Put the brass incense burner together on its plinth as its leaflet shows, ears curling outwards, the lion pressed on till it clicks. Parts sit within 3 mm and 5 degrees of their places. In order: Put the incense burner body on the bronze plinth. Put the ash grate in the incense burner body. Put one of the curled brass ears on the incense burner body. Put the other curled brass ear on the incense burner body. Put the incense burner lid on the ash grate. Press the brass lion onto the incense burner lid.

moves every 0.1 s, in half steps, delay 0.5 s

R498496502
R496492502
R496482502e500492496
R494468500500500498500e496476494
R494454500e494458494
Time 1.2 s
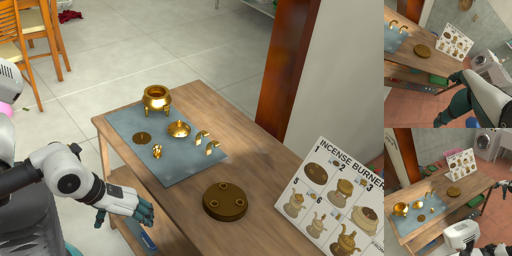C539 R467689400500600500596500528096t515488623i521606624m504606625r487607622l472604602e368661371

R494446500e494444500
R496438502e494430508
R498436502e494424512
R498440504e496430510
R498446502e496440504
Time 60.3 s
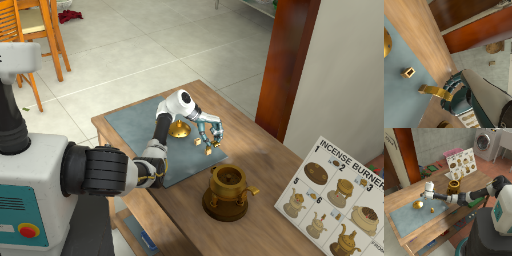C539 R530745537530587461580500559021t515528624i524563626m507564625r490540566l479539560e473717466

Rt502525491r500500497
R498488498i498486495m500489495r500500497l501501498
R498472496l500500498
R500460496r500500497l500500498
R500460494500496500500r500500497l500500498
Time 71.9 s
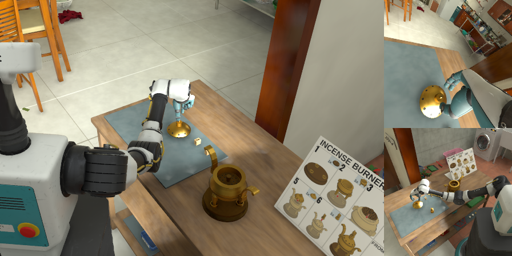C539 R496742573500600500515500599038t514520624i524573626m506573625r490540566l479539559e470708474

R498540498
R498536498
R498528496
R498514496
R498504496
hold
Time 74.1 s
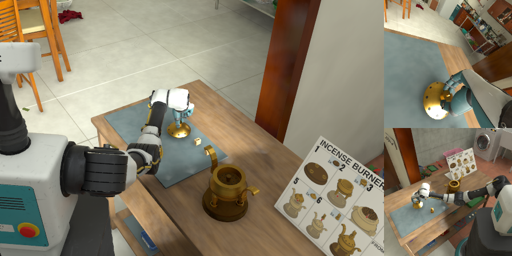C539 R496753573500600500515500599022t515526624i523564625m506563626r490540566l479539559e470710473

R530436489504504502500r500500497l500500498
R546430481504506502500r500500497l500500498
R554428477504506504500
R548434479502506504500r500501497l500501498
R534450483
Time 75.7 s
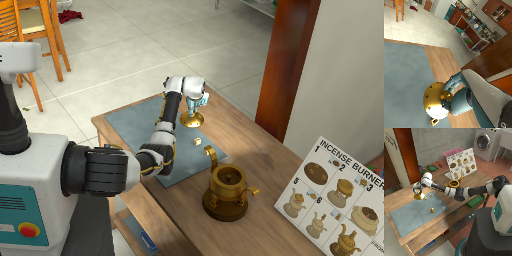C539 R509734568498600502520499598018t515529624i524562625m506563626r490542557l478542551e480708472

B446511481
B454509484
B466507488
B482504493
hold
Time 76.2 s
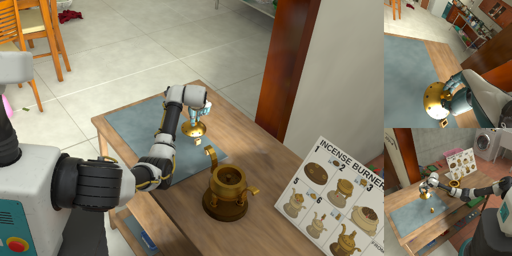C539 R511735551498600503525498597018t515529624i524562625m506563626r490542556l478542551e479710454

hold
hold
hold
hold
Rt501520494i498488496r500501500
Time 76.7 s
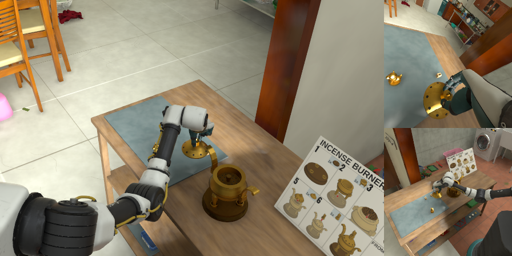C539 R513734523498600503530498596018t515529624i524562625m506563626r490542556l478542551e475708431

hold
hold
hold
hold
R498490498
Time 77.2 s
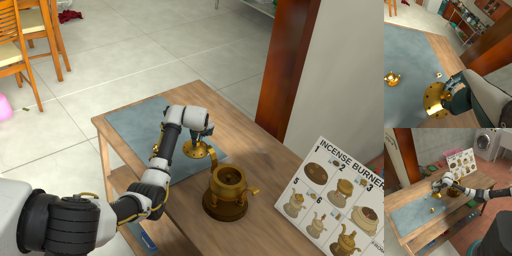C539 R513735525498600503530498596018t515529624i524562625m506563626r490542556l478542551e475709430

R506472500
R518450506
R534420509500498500500
R546400507502496500500
R558384493502496498500
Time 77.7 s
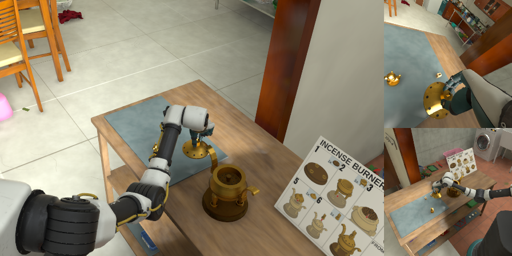C539 R513735525498600503530498596018t515529624i524562625m506563626r490543556l478542551e475709430

R565386471502496498500
R571400438502494498500
R570420412504492498500
R562452389502492498500
R551478377502492498500
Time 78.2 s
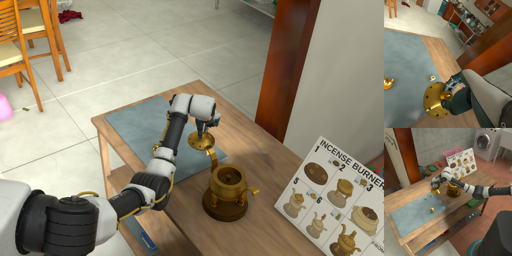C539 R519722526498600503528498596018t515529624i524562625m506563626r490543556l478542551e479700435

R539508369498492498500
R525528373496492500500
R508548390494492500500
R492558410492494500500
R485556442494494500500
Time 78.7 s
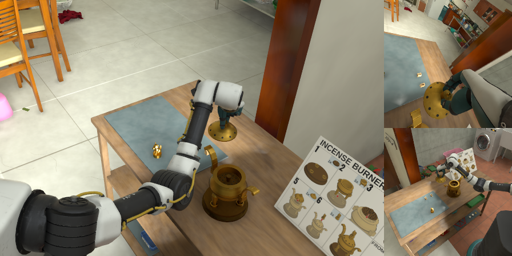C539 R536702512499600505523495597018t515529624i524562625m506563626r490543556l478542551e495695427

R485544468496496502500
R490522488498498502500
R494506496
hold
hold
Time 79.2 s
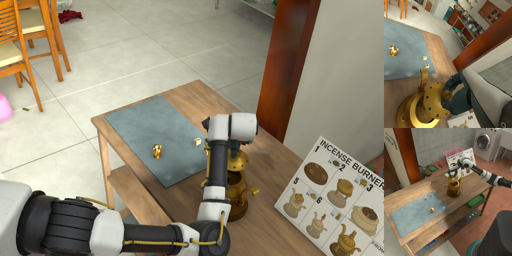C539 R542710484501600502517498598018t515529624i523561625m506563626r490543556l478542551e516699391

hold
hold
R498504498
R500514500
R498518500
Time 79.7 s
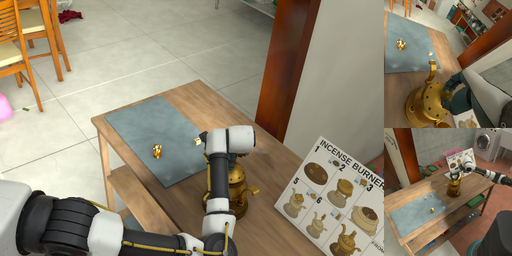C539 R540717480500600500515500599018t515529624i523561625m506563626r490543556l478542551e518698383

R498514500502498500500
R496510498
R498508498
R496504498t503521493m500491496
hold
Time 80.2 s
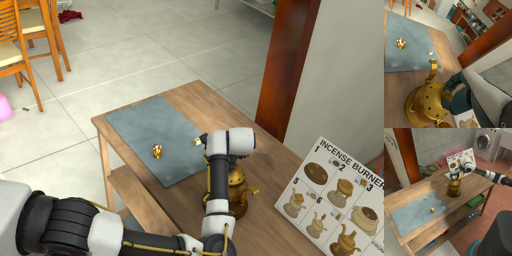C539 R540719480500600500516500599018t515529624i523561625m506563626r490543556l478542551e518698383

hold
R498502498t502515495i499491497m500493497
R498500498t501505499i499497499m500498499
Rt500499500i500501500m500501500
Rt500497500i500503500m500503500
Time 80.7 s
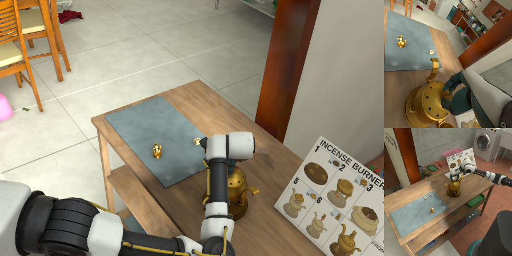C539 R540722480500600501515499599018t515529624i523561625m506563625r490543556l478542551e518699382

Rt500495500i500505500m500505500
Rt500486500i500516500m500516500r500499502l501498502
Rt500489500i500514500m500518500r500498506l501497503
Rt500493500i500509500m500512500r500499504l500499504
Rm500501500r500499502l500499503
R496482500t501500500r500500502
R496458500l500500502
R486440508r500500502l500500502
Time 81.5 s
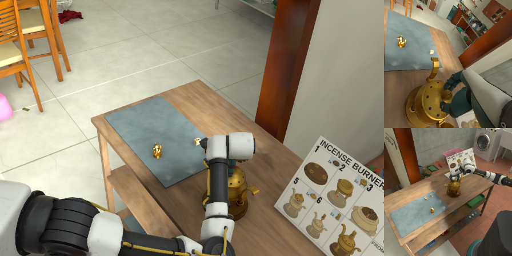C539 R540722480500600501515499599039t514519625i524573626m506574625r490542557l479541552e518699382

R465434527r500500502
R437450553m501499500r500500502l501500502
R414472580500498500500r500500502
R400500596l500500502
R396520602498498500500r500499501l500500501
